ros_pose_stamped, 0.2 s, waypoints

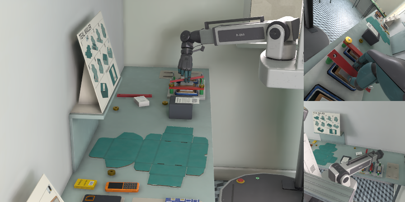R 519 -157 63, 7 -15 -99, -9 98 -16, 15, tips 16 30 122, 23 60 122, 7 61 122, -8 29 65, -17 31 56. Base. Camera 229 2392 941, 17 -91 -37, -98 -19 0
pose: {position: {x: 0.5186, y: -0.1574, z: 0.0627}, orientation: {x: -0.050, y: 0.995, z: -0.077, w: 0.031}}
gripper: {position: 0.0150}
thumb: {thumb_x: 0.0165, thumb_y: 0.0303, thumb_z: 0.1220}
index: {index_x: 0.0230, index_y: 0.0596, index_z: 0.1220}
middle: {middle_x: 0.0068, middle_y: 0.0611, middle_z: 0.1224}
ring: {ring_x: -0.0083, ring_y: 0.0286, ring_z: 0.0649}
little: {little_x: -0.0168, little_y: 0.0308, little_z: 0.0563}
base: {forward: 0.0000, left: 0.0000, turn_left: 0.000}

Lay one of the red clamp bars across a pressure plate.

pose: {position: {x: 0.5184, y: -0.1572, z: 0.0672}, orientation: {x: -0.044, y: 0.996, z: -0.070, w: 0.042}}
gripper: {position: 0.0004}
thumb: {thumb_x: 0.0165, thumb_y: 0.0483, thumb_z: 0.1160}
index: {index_x: 0.0216, index_y: 0.0506, index_z: 0.1193}
middle: {middle_x: 0.0060, middle_y: 0.0543, middle_z: 0.1191}
ring: {ring_x: -0.0085, ring_y: 0.0288, ring_z: 0.0629}
little: {little_x: -0.0157, little_y: 0.0310, little_z: 0.0579}
base: {forward: 0.0000, left: 0.0003, turn_left: 0.000}
